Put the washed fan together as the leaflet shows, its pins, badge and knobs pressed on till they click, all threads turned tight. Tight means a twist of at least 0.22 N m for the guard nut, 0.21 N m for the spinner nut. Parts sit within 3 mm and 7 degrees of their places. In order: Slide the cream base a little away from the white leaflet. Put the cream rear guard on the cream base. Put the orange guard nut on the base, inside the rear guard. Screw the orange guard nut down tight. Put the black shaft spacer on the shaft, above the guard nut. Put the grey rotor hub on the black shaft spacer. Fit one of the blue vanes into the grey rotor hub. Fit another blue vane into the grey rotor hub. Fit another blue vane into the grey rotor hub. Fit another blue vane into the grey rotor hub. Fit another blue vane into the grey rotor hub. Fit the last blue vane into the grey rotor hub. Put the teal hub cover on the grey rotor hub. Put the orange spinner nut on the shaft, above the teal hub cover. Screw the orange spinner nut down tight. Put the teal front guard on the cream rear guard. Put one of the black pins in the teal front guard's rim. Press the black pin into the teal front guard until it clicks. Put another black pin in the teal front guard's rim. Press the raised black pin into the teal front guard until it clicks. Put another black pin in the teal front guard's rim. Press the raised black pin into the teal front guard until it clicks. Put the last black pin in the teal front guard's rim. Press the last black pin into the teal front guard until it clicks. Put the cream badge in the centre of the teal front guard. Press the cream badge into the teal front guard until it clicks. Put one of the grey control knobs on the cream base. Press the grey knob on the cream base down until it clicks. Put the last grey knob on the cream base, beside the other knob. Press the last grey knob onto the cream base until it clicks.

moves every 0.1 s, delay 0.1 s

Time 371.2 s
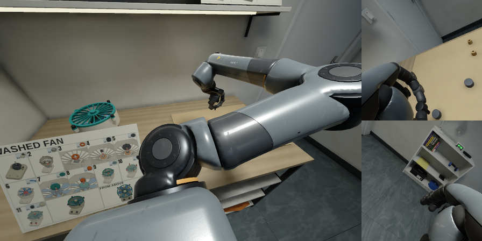C540 R609570188499600500597501525096t517487622i529606623m506607625r482607621e531531109 L537587385503600503432504427003t517469607i525443609m506455563r486458556e562524299 E576540

L434491502500481500500e490491523
L434491501500481501500e489494525
L435491501500481501500e487495528
L434492500500481501500e484496531
L435493500500481500500e481496533
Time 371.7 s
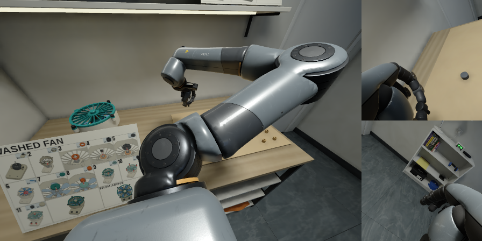C540 R609570188499600500597501525096t517487622i529606623m506607625r482607621e531531109 L502582386503600504461504408003t517469607i525443609m506455563r486458556e555519313 E576540

L435493500500481500500e478497534
L435494500499481501500e475498534
L435495500500481501500
L435495500500481501500
L434495500500481500500i499507496
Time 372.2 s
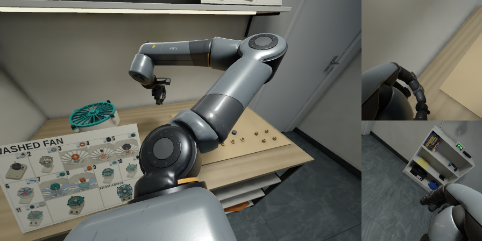C540 R609570188499600500597501525096t517487622i529606623m506607625r482607621e531531109 L466579385502600504496504400003t517469607i525443609m506455563r486458556e541518332 E576540

L434496500500480500500
L434497499500480501500
L434498499500481501500
L434498499501481501500
L434499499501481501500
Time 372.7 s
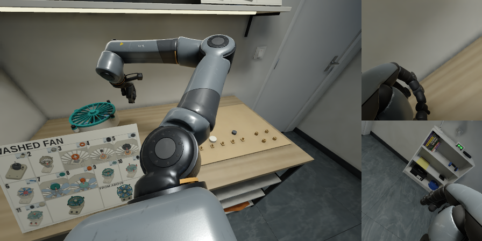C540 R609570188499600500597501525096t517487622i529606623m506607625r482607621e531531109 L430577384500600504532504405003t517469607i525443609m506455563r486458556e519520346 E576540

L434499500501481501500
L434500500500481501500
L434501500500482501500
L434502500501484501500
L434503500501486501500
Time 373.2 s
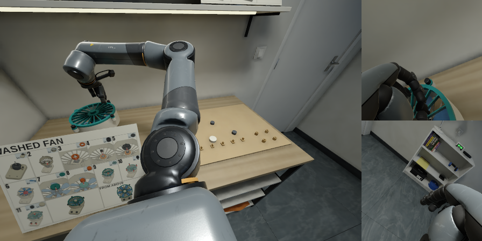C540 R609570188499600500597501525096t517487622i529606623m506607625r482607621e531531108 L395577384499600504561504421003t517469607i525443609m506455563r486458556e492525352 E576540

L434505500501489501500
L435507500501491501500
L438509501501494501500
L445511502501496501500
L461514503
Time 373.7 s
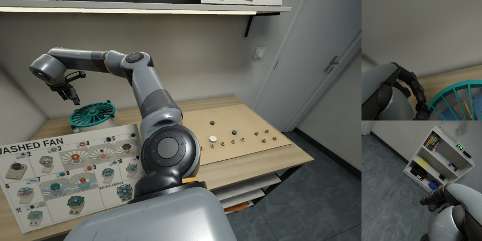C540 R609569188499600500597501525096t517487622i529606623m506607625r482607621e531531109 L361581383499600503572503431003t517469607i525443609m506455563r486458556e461532345 E576540

L478515505501499501500
L491509505
hold
L501500502
hold
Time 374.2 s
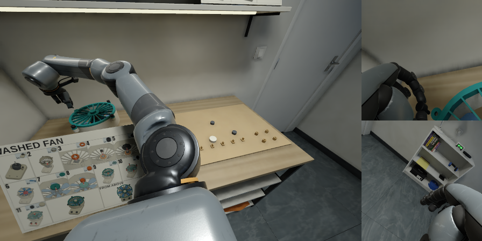C540 R609570188499600500597501525096t517487622i529606623m506607625r482607621e531531108 L354585384498600504573504432003t517469607i525443609m506455563r486458556e454535341 E576540

hold
hold
L502503502502500502500
L504506503503500503500
L504508502502500503500
L502509501
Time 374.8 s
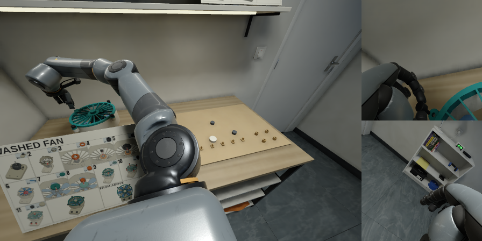C540 R609570188499600500597501525096t517487622i529606623m506607625r482607621e531531109 L355586385495600507573508432003t517469607i525443609m506455563r486458556e457534343 E576540

L499507500
L498505499
L499503500
L501503500
hold
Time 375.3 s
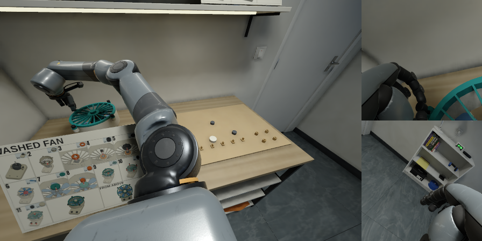C540 R609569188499600500597501525096t517487622i529606623m506607625r482607621e531531109 L355589385494600507573509432003t517469607i525444609m506455563r486458556e457535343 E576540

hold
hold
L499504500
L500507500
hold
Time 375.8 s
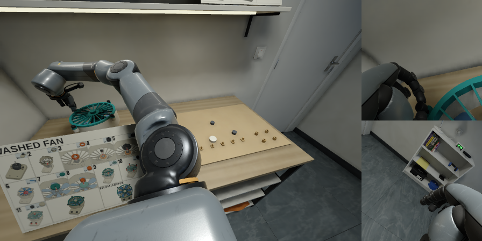C540 R609570188499600500597501525096t517487622i529606623m506607625r482607621e531531109 L355590385494600507572509432003t516469607i525444608m506455563r486458556e457535343 E576540

hold
hold
hold
Lt501497500i500503499
L499500500t500500499i500501500
Lt500501500i500499500
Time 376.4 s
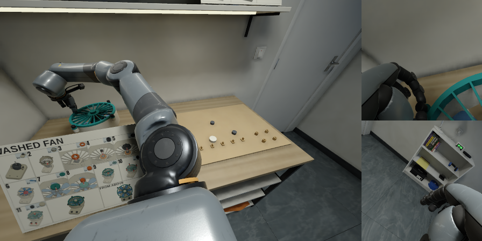C540 R609570188499600500597501525096t517487622i529606623m506607625r482607621e531531109 L355591385494600507572509432004t516470607i525444609m506455563r486458556e457535343 E576540

L500499500t500502500i500498500
L500491500t500502500i500498500
L499484501t500503500i500498500
L497485505
L494493509t501499500i501496500m500501505r500501504
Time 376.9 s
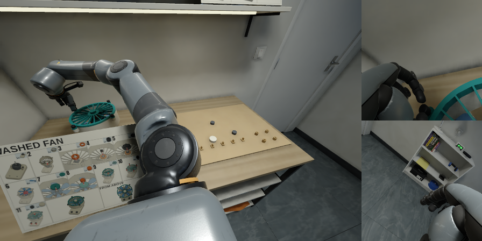C540 R609570188499600500597501525096t517487622i529606623m506607625r482607621e531531109 L355587386494600507573509432009t516473607i525441609m506455563r486458556e457535343 E576540

L494502509t501497500m500502507r500502506
L496508506m500501508r500502508
L499511503m500500506
L500512500m500500504r500500504
L500516499t500501502
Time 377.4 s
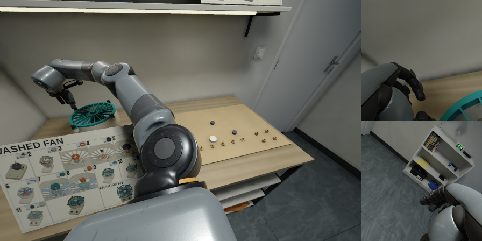C540 R609570188499600500597501525096t517487622i529606623m506607625r482607621e531531109 L353588389494600507572509432005t518469606i525437609m506456572r487460565e454537342 E576540

L499519500
L498518501t499504504m500500501
Lt499506505
hold
Lt499507506
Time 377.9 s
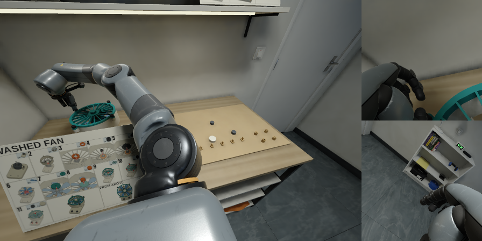C540 R609570188499600500597501525096t517487622i529606623m506607625r482607621e530531109 L353590389494600507572509432003t518467604i525437609m506457574r487460566e453537342 E576540

Lt499508507
Lt498509507
Lt498513508i500497500
L499506502t499518507i501492500
L499496501t499526506i501487500
L502483500t499528504i501488500r500500501
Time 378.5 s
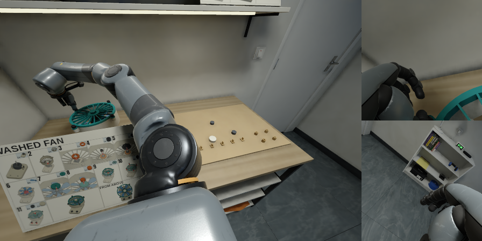C540 R609570188499600500597501525096t517487622i529606623m506607625r482607621e531531109 L353589389494600507573509432018t517477609i526430609m506457574r487460566e454537341 E576540

L507470497501501500500t500521500
L524464493501503500500t500502498
L542467489500505500500t500492498
L556476488500509500500t500490498
L562484488499512499500
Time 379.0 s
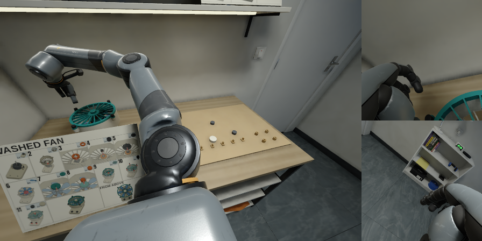C540 R609569188499600500597501525096t517487622i529606623m506607625r482607621e531531109 L369574385494600508567510426032t517488609i527422609m506457574r487460567e471529349 E576540

L564490488499516499500t500497499
L564494488499519499500
L564497488499520498500
L564500489498521498500
L564502490498522499500
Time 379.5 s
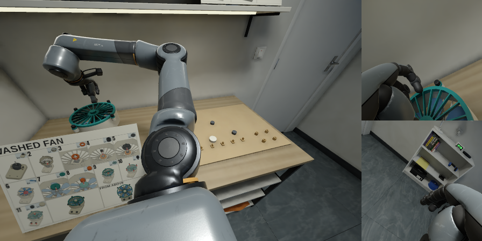C540 R609569188499600500597501525096t517487622i529606623m506607625r482607621e531531109 L403571379497600508540508409029t517485608i527422609m506457574r487460567e496524352 E576540

L565503491498523499500
L564504491498523498500
L564505490498522498500
L563507491499522498500
L564509492499522499500
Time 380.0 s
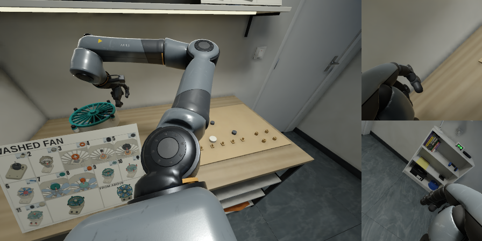C540 R609569188499600500597501525096t517487622i529606623m506607625r482607621e531531109 L438573374500600506500506400029t517485608i527422609m506457574r487460567e518522347 E576540

L564510492498522499500
L565511492498522499500
L564512492498522499500
L563513492498522500500
L563514493499522500500
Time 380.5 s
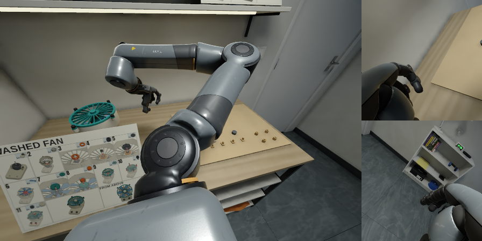C540 R609569188499600500597501525096t517487622i529606623m506607625r482607621e531531109 L472580370501600503461503408029t517485608i527422609m506457574r487460567e541524334 E576540

L563515494499522499500
L563517494499522500500
L561519495499522500500
L561521496499522500500
L560522496499521500500
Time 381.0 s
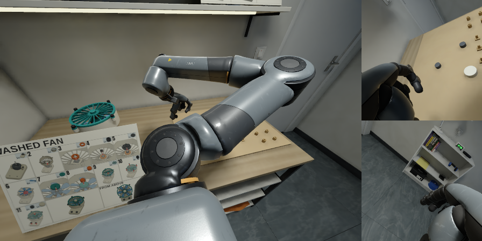C540 R609570188499600500597501525096t517487622i529606623m506607625r482607621e531531109 L505589367501600501428502431029t517485608i527422609m506457574r487460567e558528314 E576540

L559525497499520500500
L559528498499520500500
L556533500500517500500e511513474
L553538502500513500500e508514479
L543542504500509500500
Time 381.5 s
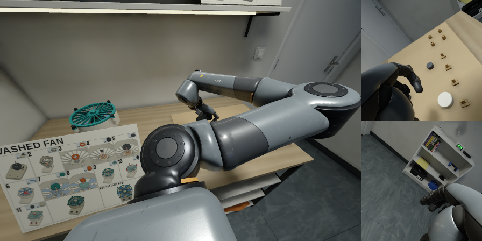C540 R609570188499600500597501525096t517487622i529606623m506607625r482607621e531531109 L536606366500600500409500458029t517485608i527422609m506457574r487460567e566535298 E576540

L534545506500506500500
L520539507
L508530507
L500517505
hold
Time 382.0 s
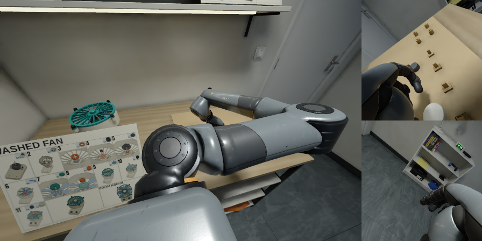C540 R609569188499600500597501525096t517487622i529606623m506607625r482607621e531531108 L545624369500600499407499463029t517485608i527422609m506457574r487460567e567545299 E576540

hold
hold
L500506500
L500513500e500504502
L500517499e499506505
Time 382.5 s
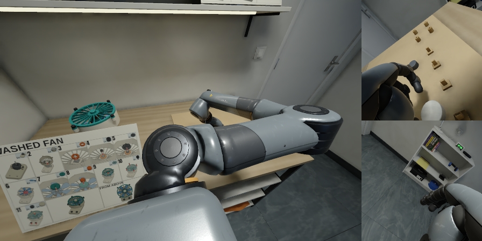C540 R609569188499600500597501525096t517487622i529606623m506607625r482607621e531531109 L545627369500600500407500463029t517485608i527422609m506457574r487460567e567546300 E576540

L500518499e499507505
L500516500501500499500
L500512500
L500506500
hold
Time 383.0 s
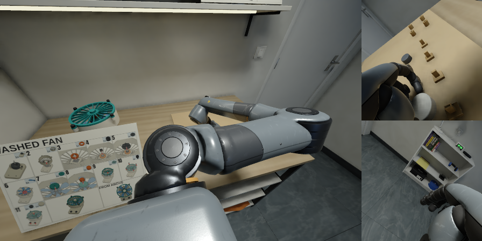C540 R609569188499600500597501525096t517487622i529606623m506607625r482607621e531531109 L545633369501600500407501463029t517485608i527422609m506457574r487460567e566549301 E576540

hold
Lt500497500i500503500
Lt500495500i499505500
hold
Lt500496500i499505500
Lt500501500i500501500
Lt501499499i500502499m500500499r500500499
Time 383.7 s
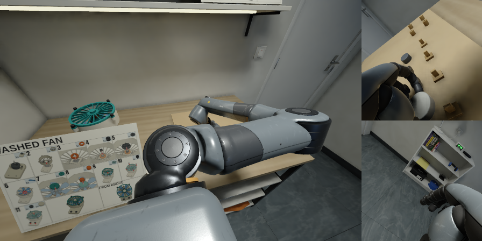C540 R609569188499600500597501525096t517487622i529606623m506607625r482607621e531531109 L545633369501600500407501463022t517481608i526427609m506457574r487460567e567549301 E576540

Lt501496499i500504498m500500497r500500497
Lt501494499i500505498
Lt500495499m500500497r500500497
Lt500494499i499506499m500500497r500500497
Lm500500497r500500497
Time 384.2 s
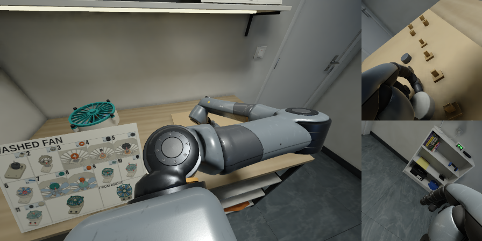C540 R609569188499600500597501525096t517487622i529606623m506607625r482607621e531531109 L545633369501600500407501463021t517480607i526428608m506456571r487460563e567549301 E576540

Lm500500497r500500497
Lm500500497r500500497
L499499500
L497492500m500500497r500499497
L492483501
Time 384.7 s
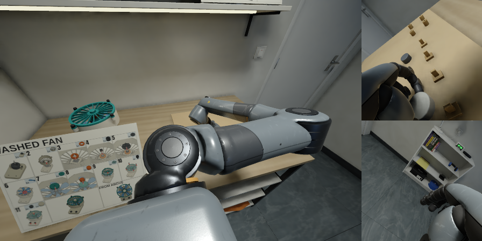C540 R609569188499600500597501525096t517487622i529606623m506607625r482607621e531531109 L545633369501600500407501463021t516480607i526428609m506456566r487459559e566548301 E576540

L478477504
L463474508m500499498r500499499
L450474511500498500500e488495535
L443474512499495500500e485495539
L440476512499489500500e483496538
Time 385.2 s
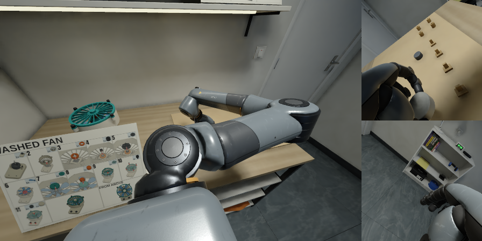C540 R609569188499600500597501525096t517487622i529606623m506607625r482607621e531531109 L527621373501600501408501461021t516480607i526428609m506455563r487458557e562546315 E576540

L442478511500483500500e482496534
L443479509500477500500e480494531
L444481508500472500500e480492527
L445482507500470501500
L445482508500470501500
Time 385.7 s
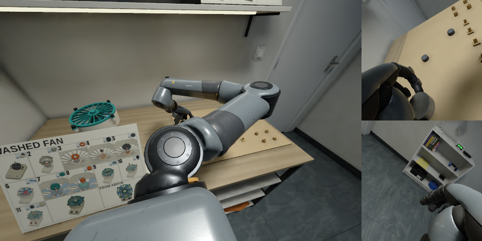C540 R609569188499600500597501525096t517487622i529606623m506607625r482607621e531531109 L496609378501600501430501428021t516480607i526428609m506455563r486458557e551543331 E576540

L445483507500470500500
L446483506500470500500
L444483505500469501500
L444484505500470501500
L444484504500470501500
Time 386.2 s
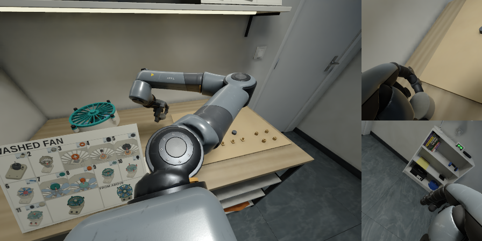C540 R609569188499600500597501525096t517487622i529606623m506607625r482607621e531531109 L466600381500600501480501402021t516480607i526428609m506455563r486458557e539542342 E576540

L444484503500469501500
L444484503500469501500
L445485502500470501500
L445485502500470501500
L444485501500469501500
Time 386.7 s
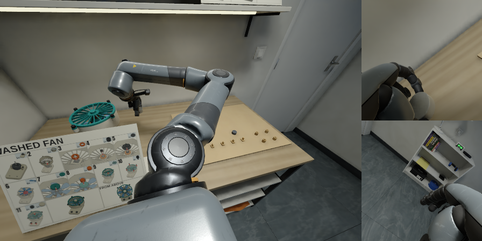C540 R609569188499600500597501525096t517487622i529606623m506607625r482607621e531531109 L436591382500600501535501406021t516480607i526428609m506455563r486458557e525542350 E576540

L443486500499469501500
L443487499499470501500
L442488498500473501500
L441489497500476501500
L443491495500482501500
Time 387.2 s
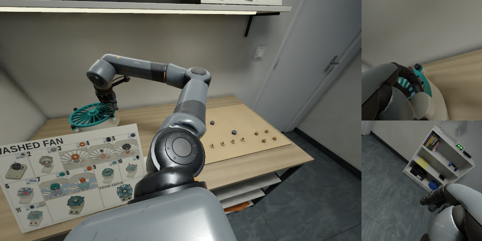C540 R609569188499600500597501525096t517487622i529606623m506607625r482607621e531531108 L405583381500600500579500438021t516480607i526428609m506455563r486458557e505542356 E576540

L446493494500488502500
L460499494500494502500
L476505495500498501500
L490505498
hold
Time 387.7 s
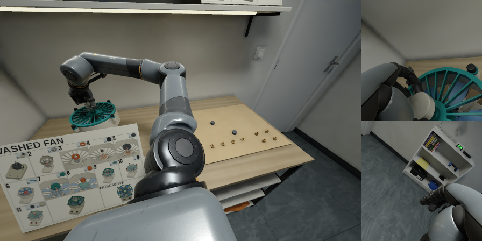C540 R609569188499600500597501525096t517487622i529606623m506607625r482607621e531531109 L384582377499600500588501452021t516480607i526428609m506455563r486458557e490538355 E576540

Lt502495499i499506498r500499500
hold
L500501500
L501507500
L502513501500500501500
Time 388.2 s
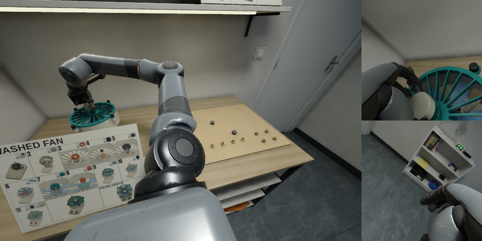C540 R609569188499600500597501525096t517487622i529606623m506607625r482607621e531531109 L383583377498600500587501452022t517480608i526428609m506455563r486457557e490538356 E576540

L502514501
L501512500
L500510500
L500509500
L500506500
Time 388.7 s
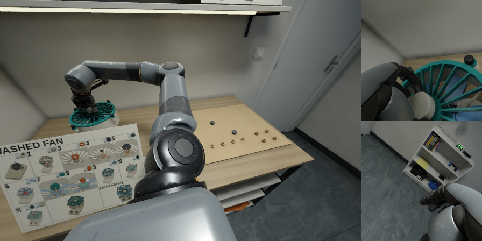C540 R609569188499600500597501525096t517487622i529606623m506607625r482607621e531531109 L384589378498600500587502452022t517480608i526428609m506455563r486457557e491539356 E576540

hold
hold
hold
Lt501497499i500503499
Lt499500500i500501500
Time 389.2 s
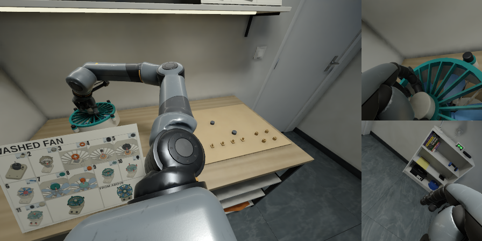C540 R609569188499600500597501525096t517487622i529606623m506607625r482607621e531531109 L384591378498600500587502452022t517480608i526428609m506455563r486457557e491539356 E576540

Lt500501500i500499500
Lt500502500i500499500
Lt500503500i500498500
Li500498500
Lt500502500
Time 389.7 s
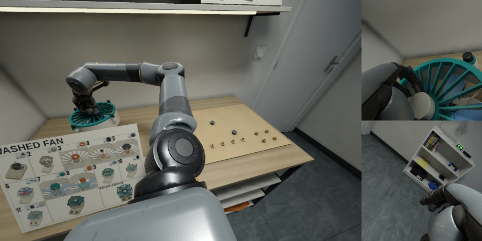C540 R609569188499600500597501525096t517487622i529606623m506607625r482607621e531531109 L384591378498600500587502452025t517483608i526426609m506455563r486457557e491539356 E576540

Lm500501503r500501503
Lt501500500m500500506r500502506
Lm500499507r500503507
L500495500m500500506r500502506
L500488499m500500505r500501504
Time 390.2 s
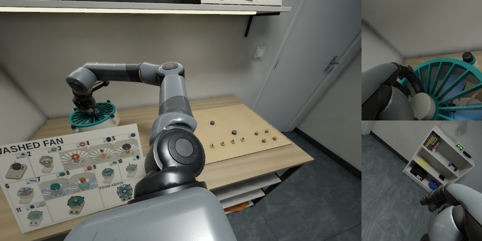C540 R609569188499600500597501525096t517487622i529606623m506607625r482607621e531531109 L384590378498600500587502452027t517484608i527425609m506455569r487460563e491539356 E576540

L498486501m500501504
L493490504
L488495507m500500502r500500501
L484499510
L485502510
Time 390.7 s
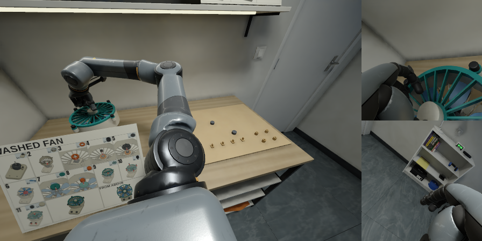C540 R609570188499600500597501525096t517487622i529606623m506607625r482607621e531531109 L380585380498600500587502451027t517483608i527425609m506456575r487460566e486537355 E576540

L491506506
L497509502
L500511500
L501513500
L500517501t499501501
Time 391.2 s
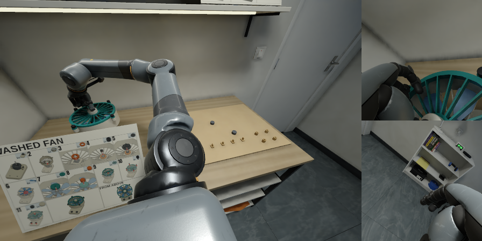C540 R609570188499600500597501525096t517487622i529606623m506607625r482607621e531531109 L376588382497600500587502452025t518482607i527424609m506456575r487460567e482536355 E576540

L500519502
Lt498503502
hold
L500518504t497504502
hold
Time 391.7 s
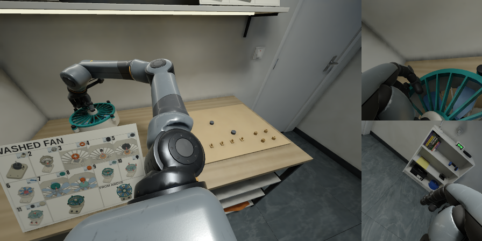C540 R609570188499600500597501525096t517487622i529606623m506607625r482607621e530531110 L376588382498600499588501452025t519482606i527424609m506456575r487460567e481536355 E576540

L500513503t498497502i500505500
L500503503t499499501i500503499m500500499
L503491503t499496501i500504499m500500497r500500498
L508479503t500493499i500505498r500500497
L523473501501502501500t500494499m500500497r500500497
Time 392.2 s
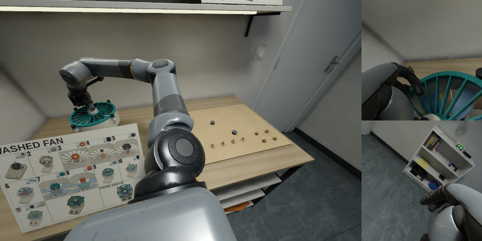C540 R609569188500600500597500525096t517487622i529606623m506607625r482607621e532531108 L379584382498600499588501452018t518478607i526430608m506456573r487460565e486537354 E576540

L544476500501504500500t500495499i500504499m500500497r500500497
R501501498 L559484502502507500500t499504501i500499501m500500503r500500503
L565492503502510499500t499504501i500497502
L565498502502514498500
R500500500 L564501500503517497500
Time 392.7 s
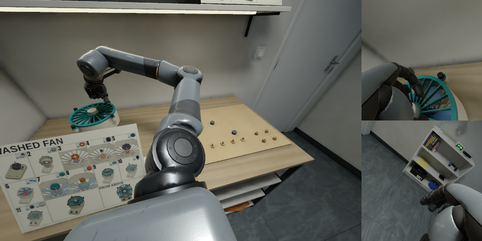C540 R609569187499600500597501525096t517487622i529606623m506607625r482607621e531531108 L408577383498600503579503439018t517478607i526430609m506456575r487460567e511543355 E576540

R500500500 L564503498504520497500
L564504498504521496500
L564506500503522496500
L563508500503522496500
L563509500503522495500
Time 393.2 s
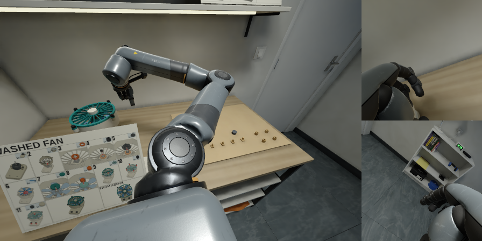C540 R609569188499600500597501525096t517487622i529606623m506607625r482607621e531531108 L442580384505599509551506414019t517478607i526430609m506456575r487460567e534543346 E576540

L563509500503522495500
L564510500502523495500
L564511499502523495500
L564512499501522494500
L563513500501522494500
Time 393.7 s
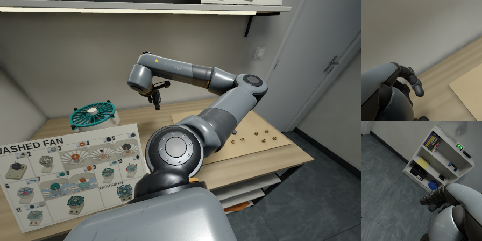C540 R609569188499600500597501525096t517487622i529606623m506607625r482607621e531531109 L476585384517598509514507401019t517478607i526430609m506456575r487460567e550541331 E576540

L563513500501522494500
L562514500501522495500
L562514500500522495500
L562515500500522495500
L562516500500522494500
